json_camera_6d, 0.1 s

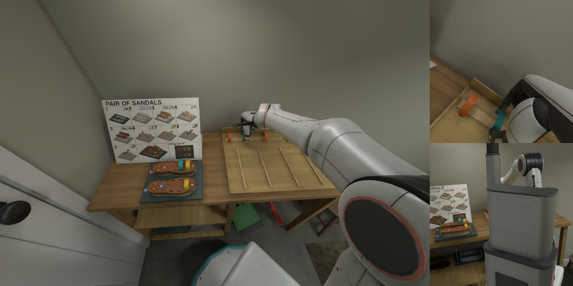R 160 -46 788, -1 60 80, -5 -80 60, 27, tips 21 33 177, 21 101 178, 9 62 95, -14 58 84, -30 57 76. Base. Head 43 46. Camera 1386, 0 -69 -72
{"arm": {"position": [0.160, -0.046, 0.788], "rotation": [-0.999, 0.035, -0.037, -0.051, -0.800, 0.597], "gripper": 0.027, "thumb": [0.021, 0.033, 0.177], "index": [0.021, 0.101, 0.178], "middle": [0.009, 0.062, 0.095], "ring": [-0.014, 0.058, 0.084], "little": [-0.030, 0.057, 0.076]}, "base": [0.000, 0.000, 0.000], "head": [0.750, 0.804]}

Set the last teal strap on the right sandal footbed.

{"arm": {"position": [0.160, -0.066, 0.766], "rotation": [-0.999, 0.036, -0.037, -0.051, -0.800, 0.597], "gripper": 0.012, "thumb": [0.023, 0.053, 0.173], "index": [0.024, 0.082, 0.174], "middle": [0.009, 0.062, 0.091], "ring": [-0.014, 0.059, 0.081], "little": [-0.030, 0.058, 0.074]}, "base": [0.000, 0.000, 0.000], "head": [0.749, 0.804]}
